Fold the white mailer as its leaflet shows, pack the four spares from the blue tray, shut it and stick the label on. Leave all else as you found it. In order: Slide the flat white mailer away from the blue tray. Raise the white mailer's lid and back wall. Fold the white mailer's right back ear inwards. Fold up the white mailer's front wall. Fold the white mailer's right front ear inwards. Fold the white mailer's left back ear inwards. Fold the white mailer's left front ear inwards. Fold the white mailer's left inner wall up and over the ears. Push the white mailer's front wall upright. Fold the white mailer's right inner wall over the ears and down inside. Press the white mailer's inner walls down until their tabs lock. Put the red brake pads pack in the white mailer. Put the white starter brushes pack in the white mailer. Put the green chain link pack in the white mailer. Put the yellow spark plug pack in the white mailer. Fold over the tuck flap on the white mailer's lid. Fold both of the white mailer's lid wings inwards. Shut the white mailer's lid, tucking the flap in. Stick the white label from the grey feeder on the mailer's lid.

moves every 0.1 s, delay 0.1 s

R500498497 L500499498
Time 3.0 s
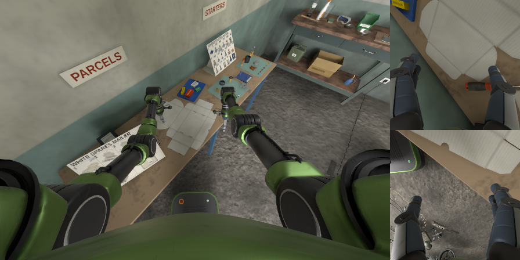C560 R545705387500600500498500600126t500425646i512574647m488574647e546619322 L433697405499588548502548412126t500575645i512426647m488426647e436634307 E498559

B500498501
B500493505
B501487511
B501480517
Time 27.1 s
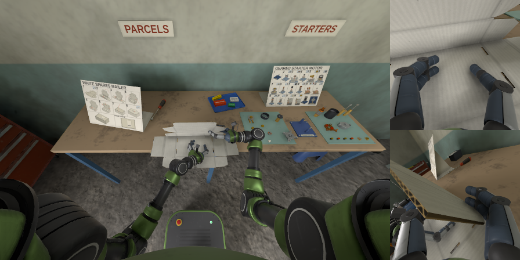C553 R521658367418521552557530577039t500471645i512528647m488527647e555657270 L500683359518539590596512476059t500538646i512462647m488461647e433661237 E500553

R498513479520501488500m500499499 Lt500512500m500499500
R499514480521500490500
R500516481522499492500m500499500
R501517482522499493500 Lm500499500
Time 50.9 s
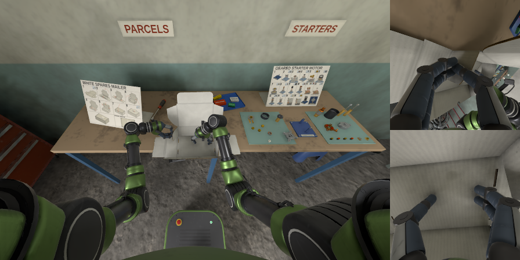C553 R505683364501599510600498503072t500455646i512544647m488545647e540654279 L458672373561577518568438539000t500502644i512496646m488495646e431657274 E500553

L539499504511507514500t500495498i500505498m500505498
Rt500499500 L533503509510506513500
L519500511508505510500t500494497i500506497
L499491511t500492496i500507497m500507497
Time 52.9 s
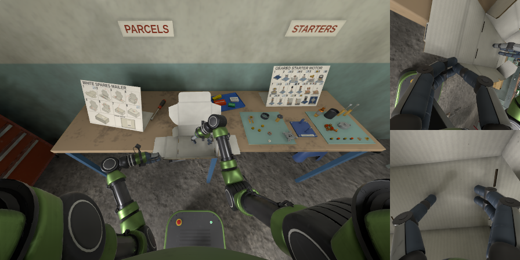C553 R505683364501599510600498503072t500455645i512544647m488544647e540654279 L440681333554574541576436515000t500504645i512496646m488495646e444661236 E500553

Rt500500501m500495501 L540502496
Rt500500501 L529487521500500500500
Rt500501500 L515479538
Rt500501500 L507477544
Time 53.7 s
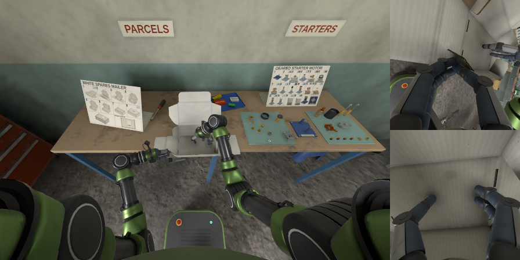C553 R505683364501599511600499503072t500455645i512544647m488544646e540654279 L453676341555572543575435513000t500503645i512496646m488495646e441661236 E500553

L540488516490503507500t500489494i500510495m500510495
L540492508489504508500t500492495i500508496m500508496
L536496501489503509500t500494496i500507497m500507497
L531499496490503508500t500483489i500515492m500515492
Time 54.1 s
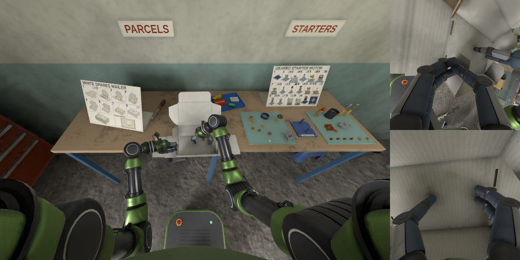C553 R505683364501599511600498503072t500455645i512544647m488544646e540654279 L465672348551579534579442516000t500501644i512497646m488496646e438661244 E500553

L519497492492503506500t500487493i500512495m500511495
L500490490t500496498i500505498m500505498
L484482487t500502501i500499500m500500501
Rt500501500 L475479484t500503501i500499500m500499500
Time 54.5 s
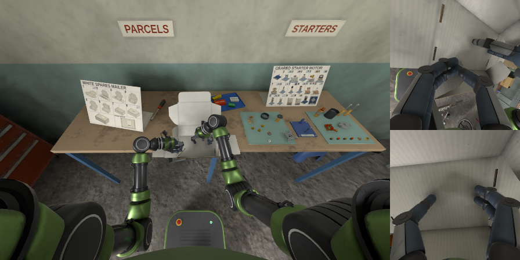C553 R505683364501599511600498503072t500454645i512544647m488544647e540654279 L472671345546585525584450519000t500501643i512497646m488497646e437661247 E500553

L477481485
L485488490t500499500
L493495495t500500499m500501500
hold
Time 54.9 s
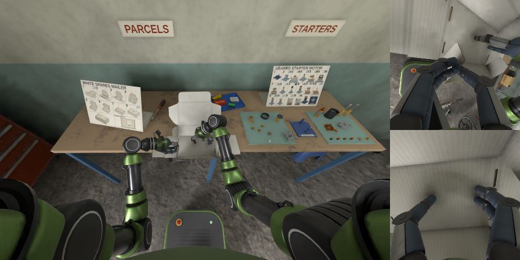C553 R505683364501599511600498503072t500455645i512544647m488544647e540654279 L464665341546586525584450519000t500503644i512496646m488495646e438661247 E500553

Lt500501500m500501500
hold
L502499502
L508495513t500506501i500495500m500494500
Rt500502500 L512491525t500517502i500485501m500485501
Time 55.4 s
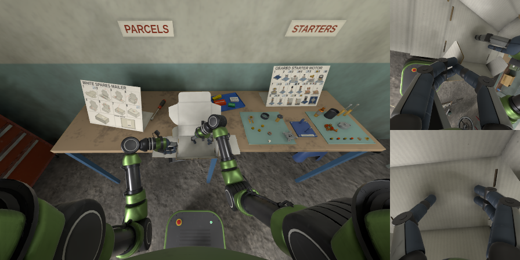C553 R505683364501599511600498503072t500454645i512544647m488544647e540654279 L464664340546586524584450519000t500504644i512496646m488496646e437661247 E500553

L503489530t500524502i500483501m500484501
L489490527501499498500i500482501m500482501
Rt500502501 L471494516503495492500i500488500
L459498505506492486500m500493500
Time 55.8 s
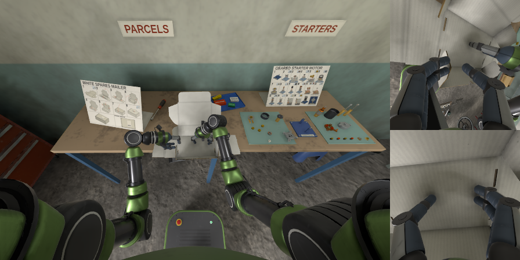C553 R505683364502599510600498503072t500455645i512544647m488544647e540654279 L465661348546585524584449519028t500525646i512480647m488480647e436661255 E500553

L452503497508489482500i500498500
L450506493509489480500
L450510491509488479500t500499500m500501500
L451512489509488479500
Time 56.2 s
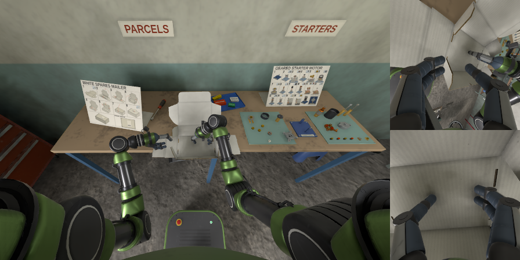C553 R505683364501599511600498503072t500455646i512544647m488544647e540654279 L451661349557574535572434522038t500528646i512473647m488473647e436661250 E500553

L452514488509488479500
Rm500495501 L452515488509488480500
Rt500502500 L453516488509488480500
L454518489509488480500
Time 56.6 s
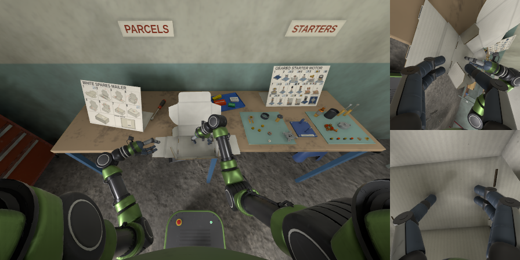C553 R505683364501599511600499503072t500455646i512544647m488544647e540654279 L433666346568552552547415523036t500527646i512474647m488474647e438661244 E500553

L459524490508488479500
L466531491508489480500
L479539495506492486500
L492542498
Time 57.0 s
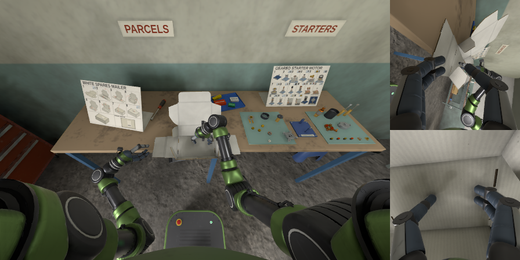C553 R505683364501599511600499503072t500455646i512544647m488544646e540654279 L421672343570532563526405519036t500527646i512474647m488474647e439661244 E500553

L500538501501498497500
L505530502
L514518504
L523508505
